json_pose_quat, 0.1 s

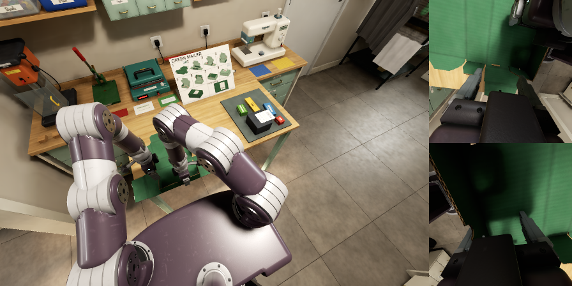R 377 -30 13, 3 1 -100, 100 -2 3, 81. L 433 92 99, -1 -4 -100, -100 2 1, 79. Base. Camera 2 -30 877, 49 -23 -84, -43 -90 0
{"right": {"position": [0.377, -0.030, 0.013], "rotation": [0.007, 0.715, 0.698, 0.015], "gripper": 0.081}, "left": {"position": [0.433, 0.092, 0.099], "rotation": [0.020, 0.700, -0.714, 0.012], "gripper": 0.079}, "base": [0.000, 0.000, 0.000]}

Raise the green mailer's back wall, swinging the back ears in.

{"right": {"position": [0.377, -0.030, 0.007], "rotation": [0.003, 0.715, 0.699, 0.005], "gripper": 0.080}, "left": {"position": [0.462, 0.096, 0.099], "rotation": [0.013, 0.701, -0.713, 0.008]}}
